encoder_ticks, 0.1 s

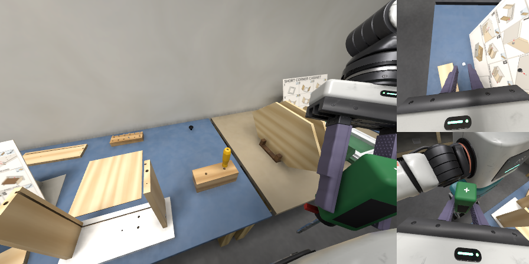R joints 146 83 -117 126 -20 106 101, 158 -240 376, -54 46 -70, 64 77 1, 42. L joints 105 79 -122 83 -115 76 -71, 412 676 108, 0 49 -87, 99 13 7, 30. Torso joints 388. Base. Camera 151 -26 567, 73 -23 -64, -30 -95 0
3704,2993,721,3486,1823,3256,3193,42,3239,2952,660,2995,739,2914,1237,30,388,0,0,2048

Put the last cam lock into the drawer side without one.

3705,2993,722,3485,1825,3257,3194,32,3185,2925,639,2940,728,2839,1169,30,388,0,0,2048
